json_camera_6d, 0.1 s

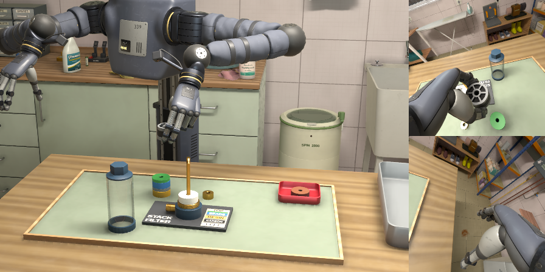R -510 -97 1664, 0 95 33, -58 27 -77, 96, tips 15 -12 123, 21 106 124, 4 106 125, -13 107 122, -28 104 102. L -94 -5 1537, -35 89 28, -8 -33 94, 41, tips 15 -18 124, 24 -74 126, 6 -73 125, -10 -41 57, -22 -42 52. Base. Camera 693, 0 -95 -33
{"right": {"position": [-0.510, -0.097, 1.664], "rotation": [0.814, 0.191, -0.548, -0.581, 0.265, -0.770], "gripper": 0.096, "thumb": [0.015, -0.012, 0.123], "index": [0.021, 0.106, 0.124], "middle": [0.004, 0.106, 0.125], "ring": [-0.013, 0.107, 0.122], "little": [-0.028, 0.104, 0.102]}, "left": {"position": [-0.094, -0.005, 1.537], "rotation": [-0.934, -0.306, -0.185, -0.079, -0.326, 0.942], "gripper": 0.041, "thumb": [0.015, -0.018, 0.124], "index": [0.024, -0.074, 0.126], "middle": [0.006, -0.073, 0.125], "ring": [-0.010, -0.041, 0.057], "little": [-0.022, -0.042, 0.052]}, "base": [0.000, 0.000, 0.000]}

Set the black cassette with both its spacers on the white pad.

{"right": {"position": [-0.510, -0.097, 1.664], "rotation": [0.814, 0.191, -0.548, -0.581, 0.265, -0.770], "gripper": 0.096, "thumb": [0.015, -0.012, 0.123], "index": [0.021, 0.106, 0.124], "middle": [0.004, 0.106, 0.125], "ring": [-0.013, 0.107, 0.122], "little": [-0.028, 0.104, 0.102]}, "left": {"position": [-0.077, -0.021, 1.498], "rotation": [-0.933, -0.285, -0.221, -0.123, -0.324, 0.938], "gripper": 0.027, "thumb": [0.016, -0.034, 0.121], "index": [0.023, -0.065, 0.123], "middle": [0.006, -0.066, 0.123], "ring": [-0.011, -0.042, 0.056], "little": [-0.022, -0.041, 0.051]}, "base": [0.000, 0.000, 0.000]}
